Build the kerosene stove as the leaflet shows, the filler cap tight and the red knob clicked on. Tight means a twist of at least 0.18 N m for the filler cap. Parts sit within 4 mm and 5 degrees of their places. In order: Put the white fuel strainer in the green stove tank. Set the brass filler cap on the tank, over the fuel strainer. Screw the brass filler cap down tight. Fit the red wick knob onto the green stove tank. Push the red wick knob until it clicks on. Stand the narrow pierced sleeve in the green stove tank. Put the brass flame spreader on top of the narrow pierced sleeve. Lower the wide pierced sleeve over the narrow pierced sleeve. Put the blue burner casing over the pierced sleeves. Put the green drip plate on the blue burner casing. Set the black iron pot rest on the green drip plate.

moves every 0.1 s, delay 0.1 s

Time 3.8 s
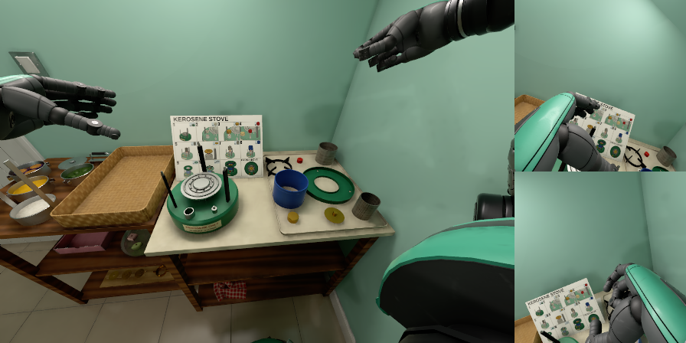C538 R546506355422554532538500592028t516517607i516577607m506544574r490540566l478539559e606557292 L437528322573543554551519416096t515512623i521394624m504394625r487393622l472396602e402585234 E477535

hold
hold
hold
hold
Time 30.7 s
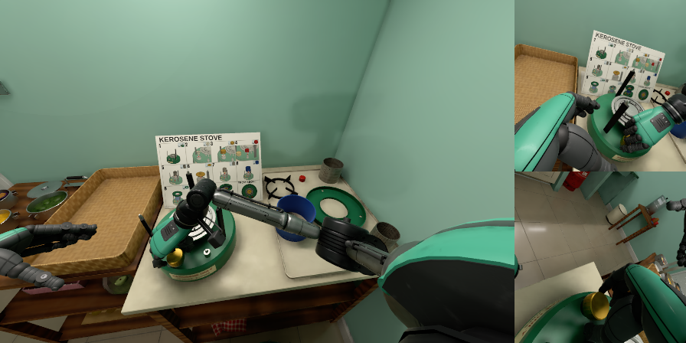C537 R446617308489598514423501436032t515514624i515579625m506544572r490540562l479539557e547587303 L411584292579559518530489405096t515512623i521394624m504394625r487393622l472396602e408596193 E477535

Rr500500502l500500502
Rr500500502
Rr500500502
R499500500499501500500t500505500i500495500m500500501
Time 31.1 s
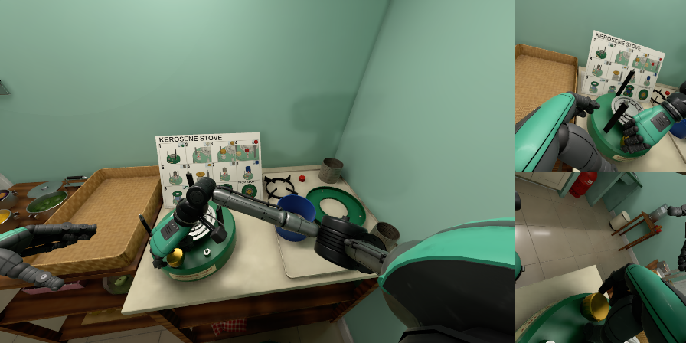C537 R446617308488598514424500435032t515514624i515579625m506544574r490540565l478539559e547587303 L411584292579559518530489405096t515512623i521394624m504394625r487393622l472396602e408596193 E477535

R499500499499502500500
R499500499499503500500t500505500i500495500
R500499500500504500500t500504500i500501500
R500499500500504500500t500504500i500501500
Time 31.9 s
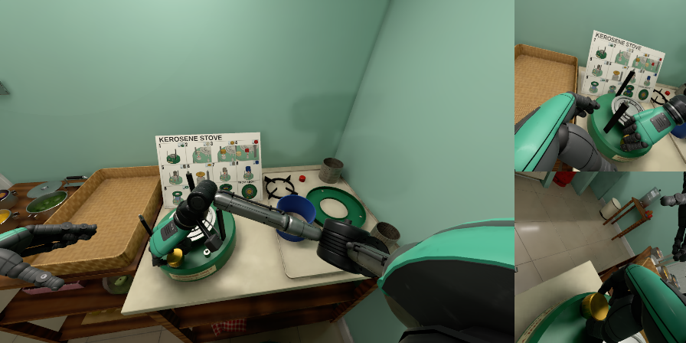C537 R446617308492599515413500451023t515521625i515575625m506544574r490540566l478539560e549588301 L411584292579559518530489405096t515512623i521394624m504394625r487393622l472396602e408596193 E477535

R497499498500558500500t503521494i502480495m500500497r500500497l501500497
R497499498500559500500t503522494i502479495m500500497r500500497
R497499498500559500500t504521495m500500497r500500497l501500497
R497499498501559499500m500500497r500500497
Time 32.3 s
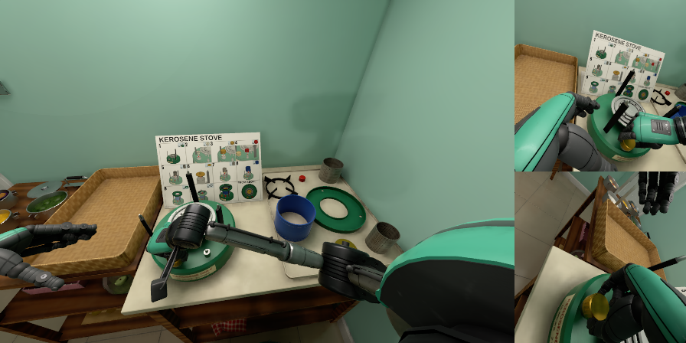C537 R445617308504599515404500529021t514523624i515573625m506544570r490540562l479539556e548596292 L411584292579559518530489405096t515512623i521394624m504394625r487393622l472396602e408596193 E477535

R497499499501559499500m500500497r500500497l500500498
R498499498501547499500m500500497r500501497l500500498
R499499497500525499500
Ri503478495m500500497r500501498l500501498
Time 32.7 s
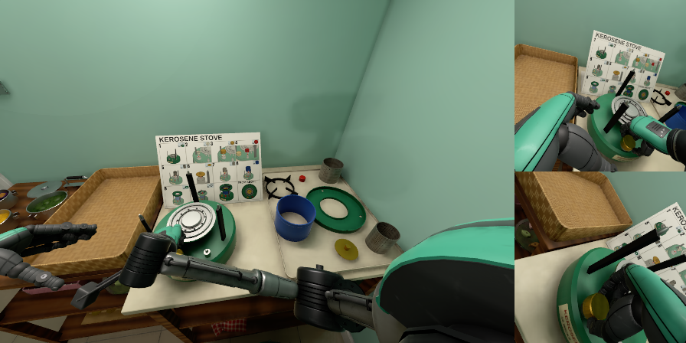C537 R445617307514599509448500586020t514524624i514574625m506544566r490540558l479539553e531600280 L411584292579559518530489405096t515512623i521394624m504394625r487393622l472396602e408596193 E477535

R500499498
hold
R500499498500498499500t502510498i502488498
R500499498500494500500t499500500i500499500m500500501r500500501l500499501
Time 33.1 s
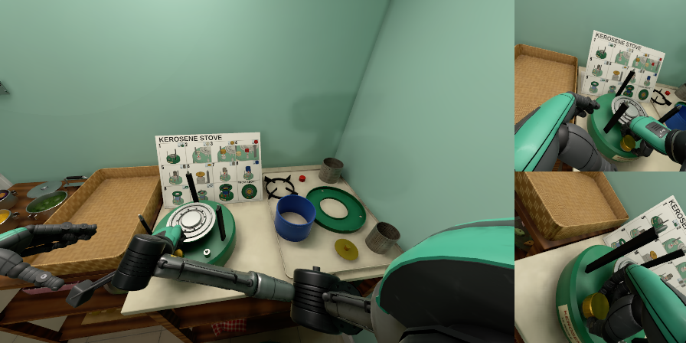C537 R445617307514599508449500586020t515524624i514574625m506544564r490541557l479540552e531600279 L411584292578559518530489405096t515512623i521394624m504394625r487393622l472396602e408596193 E477535

R500499498500480500500t499499500i500501500
R501500498500460500500t499498500i500501500
R502500500500446500500t500498500i500501500
R504500502500441500500t500497500i500502500
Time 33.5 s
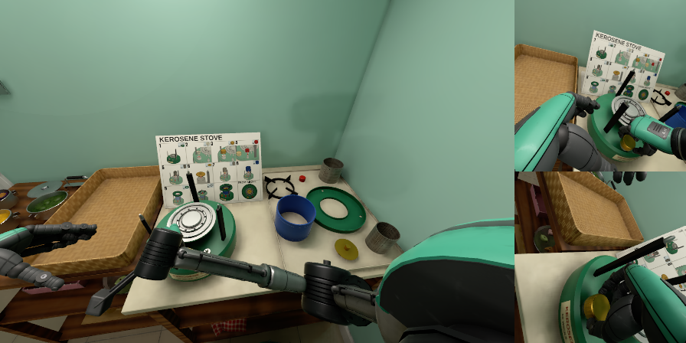C537 R445617307509599514415500553024t514521624i514577625m506544565r490541558l478539553e541600286 L411584292579559518530489405096t515512623i521394624m504394625r487393622l472396602e408596193 E477535

R503499502500440501500t500497500i500502500
R503499502500440501500t500498500i501500500
R503499502499441501500t500497500m500500504r500500502l501500502
R503499503499441501500m500500506r500498503l500500503
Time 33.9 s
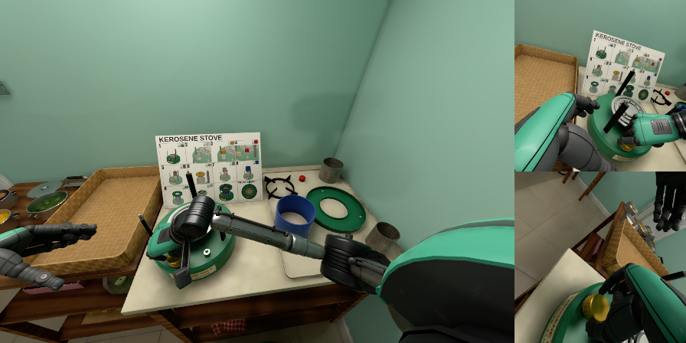C537 R446617308496598517404501472027t514518624i515578625m506544566r490541559l479539553e550591298 L411584292579559518530489405096t515512623i521394624m504394625r487393622l472396602e408596193 E477535

R501499503499453501500t501498500i500499500m500500506r500498503l501499503
R500499502499474501500m500500505r500499503l500500502
Rl500500502
Rm500500502r500500502l500500502
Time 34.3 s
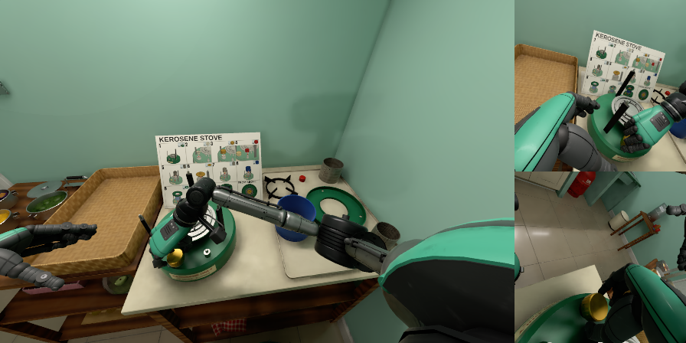C537 R446617308488598513424499434029t515517624i515577625m506544573r491539563l479539557e547586303 L411584292579559518530489405096t515512623i521394624m504394625r487393622l472396602e408596193 E477535

Rr500500502
R501500500500501500500t500505500i500495500m500500501r499501503l500500502
R500500500500502500500
R500500500500504500500t500505500i500495500
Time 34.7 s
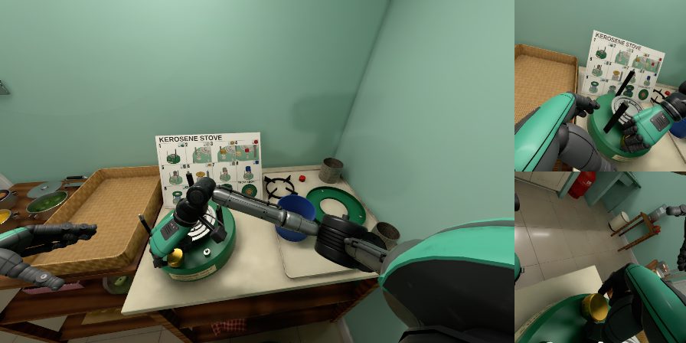C537 R446617308488598513424499435026t515519624i515575626m506544574r490540565l478539559e547586303 L411584292579559518530489405096t515512623i521394624m504394625r487393622l472396602e408596193 E477535

R500500500500504500500t500504500i501500500
R500500500500504500500t500507499i501492499m500500499
R500500500500504500500t501515497i502484497m500500497r500500497l501501498
R500500499500516500500t502521495i502477494l501501497
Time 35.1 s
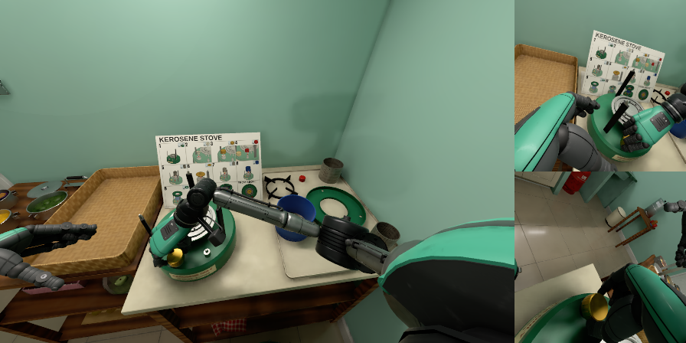C537 R446617308489598513420499440022t515522624i515573626m506544573r490540565l478539559e548587303 L411584292578559518530489405096t515512623i521394624m504394625r487393622l472396602e408596193 E477535

R499500499500537499500m500500497
R498500498500552499500t503522494i503477494m500500497r500500497l501501498e506519479
R497500499500558500500m500500497l501501498
R497500499500559500500m500500497r500500497l500500498
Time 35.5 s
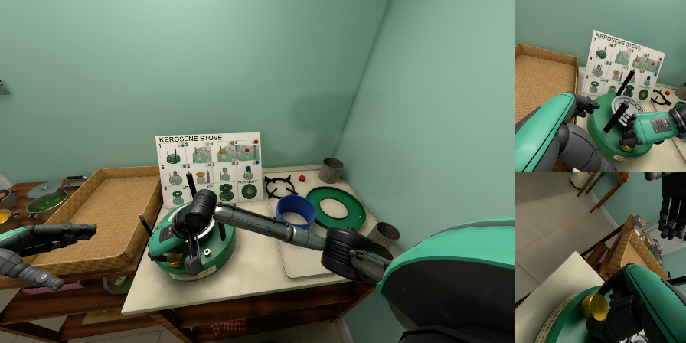C537 R445617308500599517400500499021t514522624i516572625m506544569r490540561l479540556e550594296 L411584292578559518530489405096t515512623i521394624m504394625r487393622l472396602e408596193 E477535

R497500499500559500500m500500497r500501497l500500498
R497500499500559499500
R497500499500559499500t504522494m500500497r500501497l500501498
R497500499500547499500
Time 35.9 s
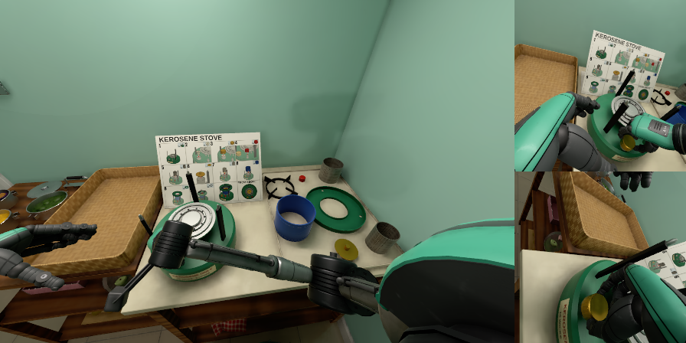C537 R445617308510599512424500565021t514522624i516572625m506544566r490541559l478540554e541599287 L411584292578559518530489405096t515512623i521394624m504394625r487393622l472396602e408596193 E477535

R498500498501525499500
Ri501478494m500501498r500501499l500501498
hold
hold
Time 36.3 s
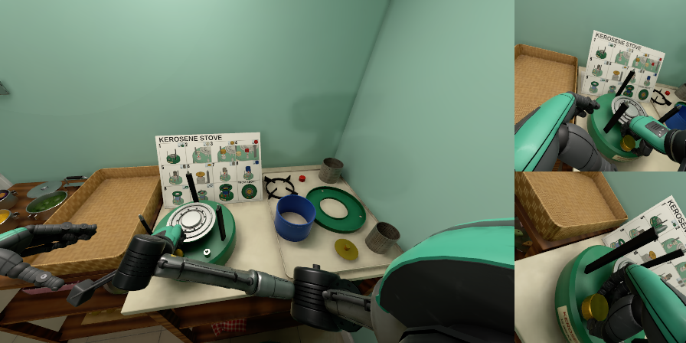C537 R445617308514599509450499586021t514522624i515572625m506544563r490542557l478542551e531600280 L411584292578559518530489405096t515512623i521394624m504394625r487393622l472396602e408596193 E477535

R499500498499495499500t502511498i502489498l501500500
R500500498499488499500t499500500i501500500m500499501r500499500l500499501
R501500499500470500500t499499500i501501500
R501500499500452500500t499498500i501501500l500500501
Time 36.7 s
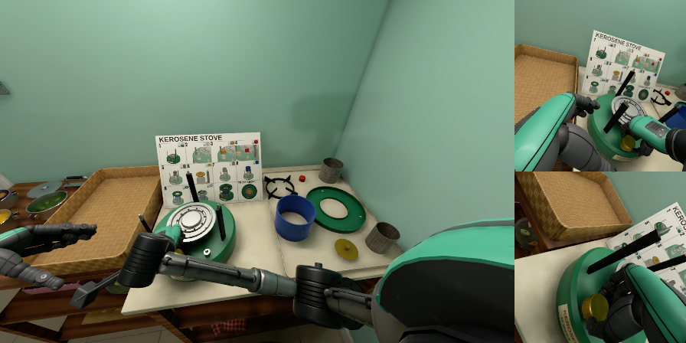C537 R445617308513599511434500575023t514521624i514574626m506544563r490541557l478541551e535600283 L411584292579559518530489405096t515512623i521394624m504394625r487393622l472396602e408596193 E477535

R503500500500443500500t500498500i501501500
R504499501500440501500t500498500i501502500
R504499501499440501500t500497500i501502500
R503499502499440501500i500501500m500500503r500500502l500500501
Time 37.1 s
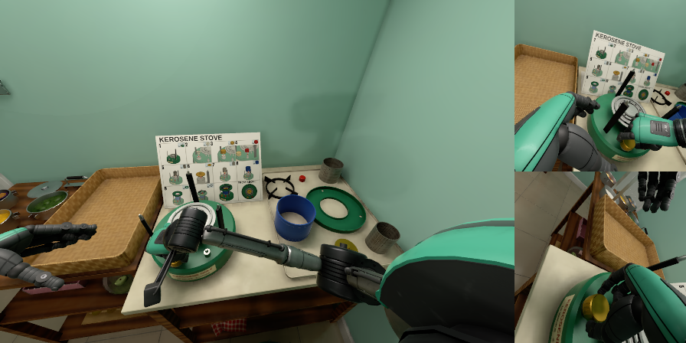C537 R445617308502598518401500513026t514518624i516576625m506544563r490541557l478542552e547597291 L411584292578559518530489405096t515512623i521394624m504394625r487393622l472396602e408596193 E477535

R502499502499440501500m500500506r500500504l501498503
R502499502499444501500t501500500m500500506r500499503l500499503
R502498502499464502500m500500506r500499506l501498505
R501498501499485501500m500500505
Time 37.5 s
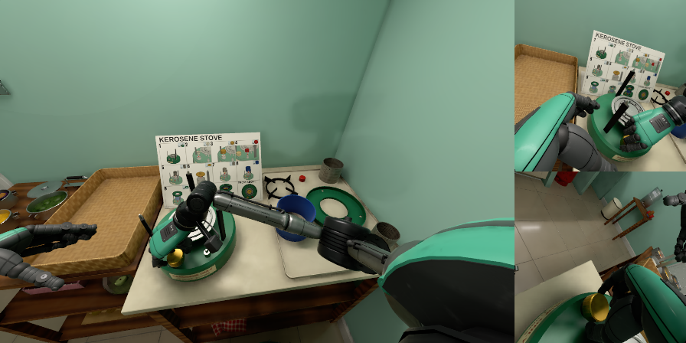C537 R446617308489598514420500439028t514517624i515577625m506544570r490540560l478540555e549587303 L411584292579559518530489405096t515512623i521394624m504394625r487393622l472396602e408596193 E477535

Rr500500504
Rl500500502
Rt500503500i499497500m500500501r500500502
R499500500500501500500t500505500i499495500
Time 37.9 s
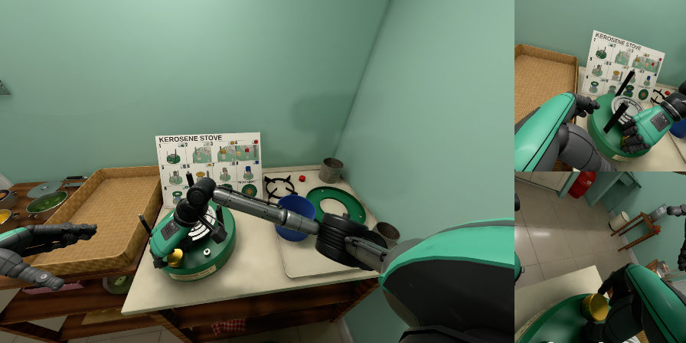C537 R446617308488598513424499435028t515517624i515576625m506544574r490540565l478539559e548586304 L411584292578559518530489405096t515512623i521394624m504394625r487393622l472396602e408596193 E477535

R499500500500503500500i500495500
R500500500500504500500t500505500i501500500
R501500500500504500500t501504499i501495499
R500500500500504500500t501512497i501486497m500500498r500500498l501500498
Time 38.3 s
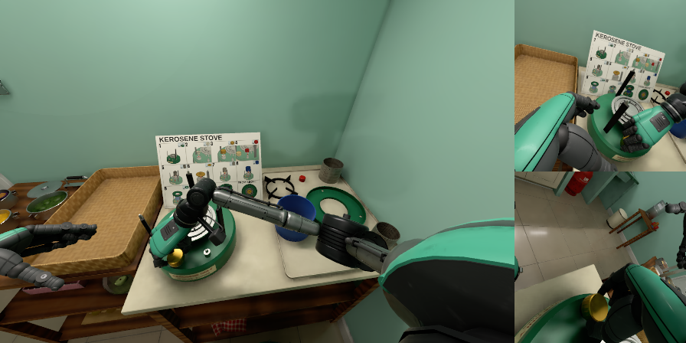C537 R446617308489598513422499438024t514520625i515575626m506543574r490540566l478539559e548586304 L411584292579559518530489405096t515512623i521394624m504394625r487393622l472396602e408596193 E477535

R500500500500508500500t502519495i502478494m500500497r500500497
R499500500500526500500t502521495i502477494m500500497r500500497l501501497
R499500499500545499500t503521495m500500497r500500497
R498500499500556500500m500500497r500500497l501500498e502520477
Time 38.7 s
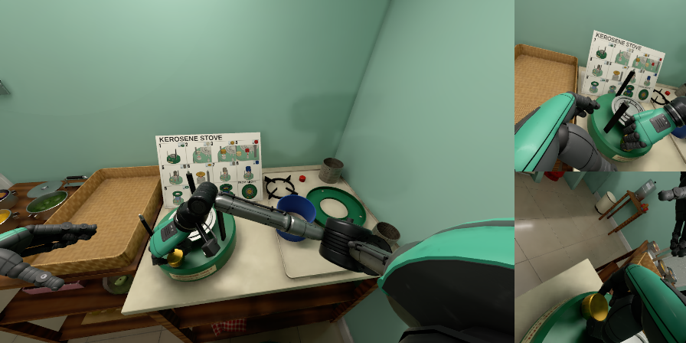C537 R446617308495599516405500468021t515522624i514573625m507544571r490540563l479540556e551589301 L411584292579559518530489405096t515512623i521394624m504394625r487393622l472396602e408596193 E477535

R498500499500559500500m500500497r500500497l500500498
R498499500500559500500m500500497r500500497l500500498
R498500500500559499500
R498500500500559499500t502520495m500500497r500501497l500501498
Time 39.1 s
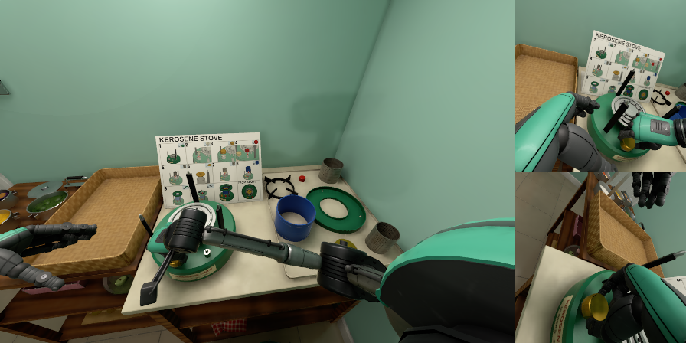C537 R445617308506599515408500539021t515522624i514572625m507544567r490540560l479540554e547596292 L411584292579559518530489405096t515512623i521394624m504394625r487393622l472396602e408596193 E477535

R498499500501556499500
R499499499501536499500t501521495m500500497l500501498
R500499498501515499500m500501498r499501499l500501498
hold
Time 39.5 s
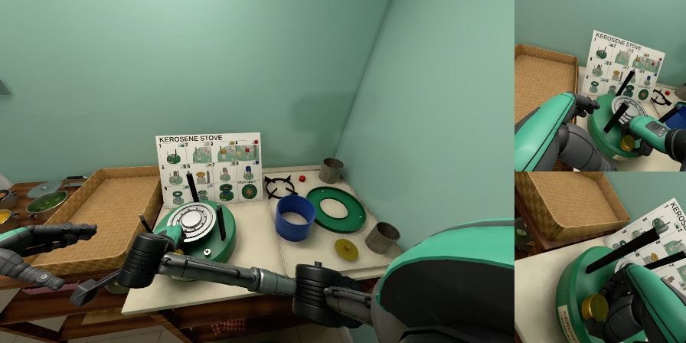C537 R445617308514599509449499586021t514522624i514573625m507544564r490541557l478541552e532600281 L411584292579559518530489405096t515512623i521394624m504394625r487393622l472396602e408596193 E477535

hold
R501499499500495499500t502515497i503483497r500501499
R501499499500488499500t500505499i501494499r501500500
R501500499499470500500t500499500i500501500
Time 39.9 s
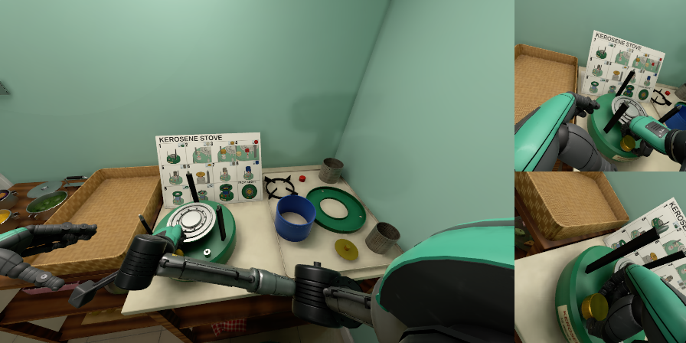C537 R445617308514599510443500582022t515522624i514574625m507545563r490542556l478542551e533600282 L411584292579559518530489405096t515512623i521394624m504394625r487393622l472396602e408596193 E477535

R502500499499453500500t499499500r500499501e538494524
R503500500500443501500t499498500i500501500
R503500500500440501500t499498500i500502500
R503500500500440501500t500497500i500502500
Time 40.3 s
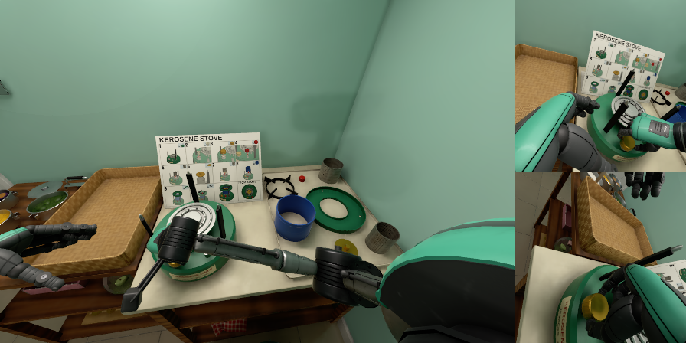C537 R445618308506598516406500534025t515520624i514576625m507545563r490541557l478542551e544597290 L411584292578559518530489405096t515512623i521394624m504394625r487393622l472396602e408596193 E477535

R502499501500440501500t500498500
R502499502499440501500t500498500m500499504r500500502l501498502
R502499502499444501500i501500500m500499507r500501505l500498505e489481521
R501499501499464501500m500499507r500500505l500499504
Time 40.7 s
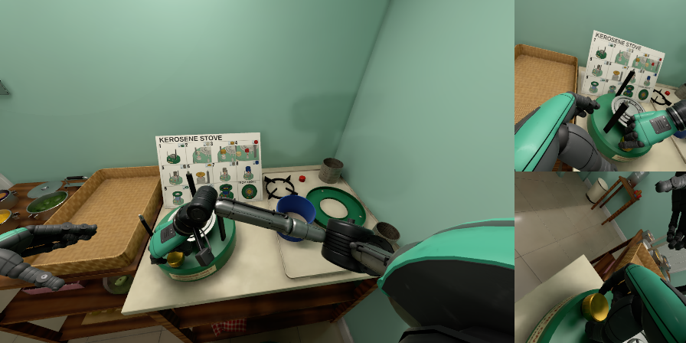C537 R446617308490598515416500445028t514517624i514577625m507544567r490541559l479540553e550586304 L411584292578559518530489405096t515512623i521394624m504394625r487393622l472396602e408596193 E477535

R500499500499485501500m500500506l500499503
R500499500499497500500m500500504r500500502l500500502
Rr500500502
Rt501500500m500500502r500500502l500500502
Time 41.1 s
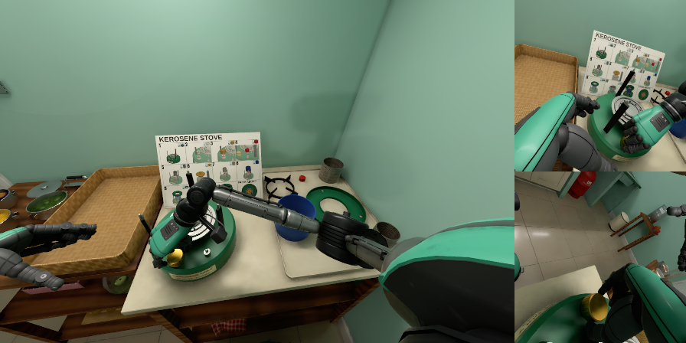C537 R446617308488598513424499435028t514517624i515577625m507543573r490541564l478540557e548585305 L411584292578559518530489405096t515512623i521394624m504394625r487393622l472396602e408596193 E477535

Rr500500502
Rr500500502l500500502
R501501500
Rl501500501
hold
R500500500
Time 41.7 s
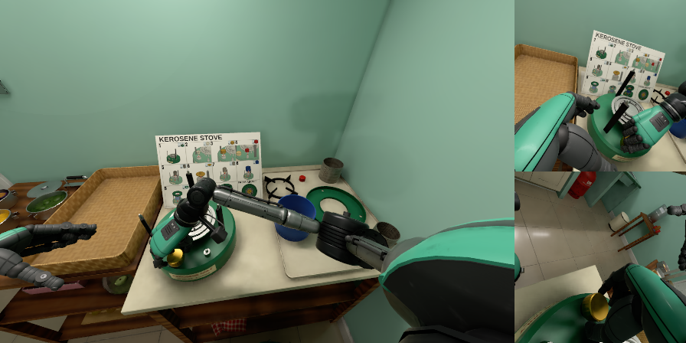C537 R446617308488598513424499435028t515517624i515577625m507543574r490541566l479539559e548585304 L411584292579559518530489405096t515512623i521394624m504394625r487393622l472396602e408596193 E477535

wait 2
R500500500500501500500t500505500i500495500
R500500499500503500500
R500500499500504500500i500495500
R500500500500504500500t500501500i500501500
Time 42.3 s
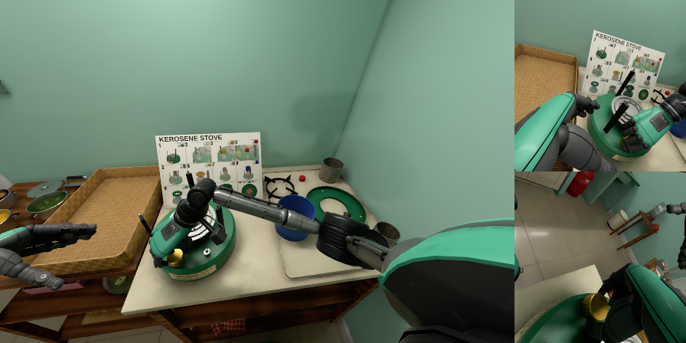C537 R446617308488598513422499437023t515520624i515574626m507543574r490541566l479539559e549586304 L411584292579559518530489405096t515512623i521394624m504394625r487393622l472396602e408596193 E477535

R500499500500504500500t501507499i501492499m500500499r500500499
R500499500500508500500t501515497i502484497m500500497r500500497l500500497
R499500500500526499500t502521495i503477494
R498500499500545499500m500500497r500500497
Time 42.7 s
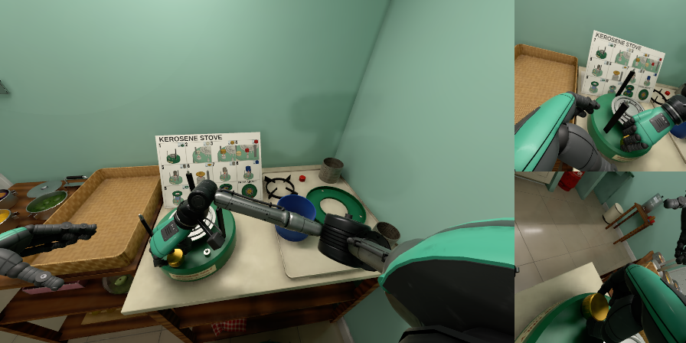C537 R446617308490599514416499445021t515522624i515573626m507543572r490541564l479539558e549586304 L411584292579559518530489405096t515512623i521394624m504394625r487393622l472396602e408596193 E477535

R498500499500556500500t502521495i502477494m500500497r500500497l501501498
R498500500500559500500i502478494m500500497l501501498e490523473
R498500500500559500500m500500497r500500497l500501498
R498500501500559499500m500500497l500500498
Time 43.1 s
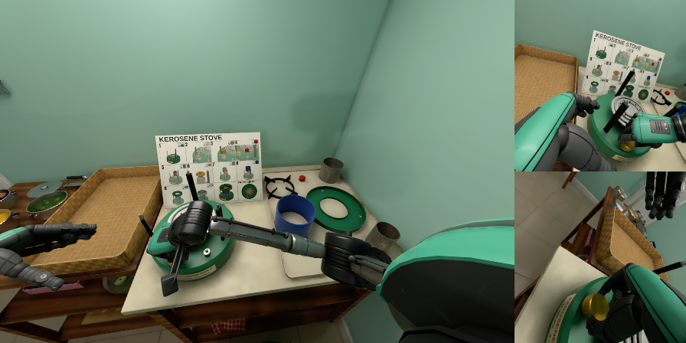C537 R445618308504599515404500529021t515522624i515572625m507543568r491541561l479540555e547595293 L411584292579559518530489405096t515512623i521394624m504394625r487393622l472396602e408596193 E477535

R498500501500559499500t503522494m500500497r499500497l500500498
R498500501501556499500
R499499500501537499500m500500497r500501498l500501498
hold
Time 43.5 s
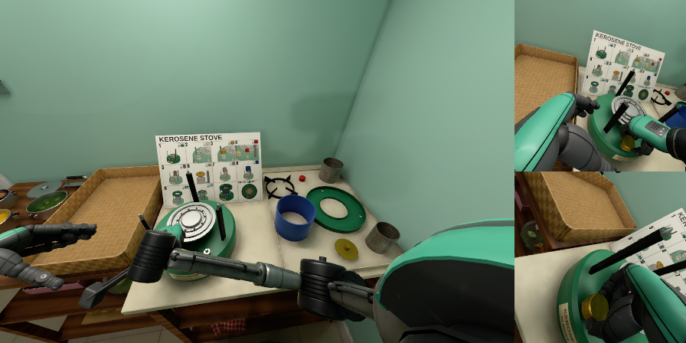C537 R445618308513599509447500585021t515522624i514572625m507543565r490541558l479541552e532599283 L411584292579559518530489405096t515512623i521394624m504394625r487393622l472396602e408596193 E477535

hold
Rm500501499r499501499
hold
hold
Rm500501500r500501499
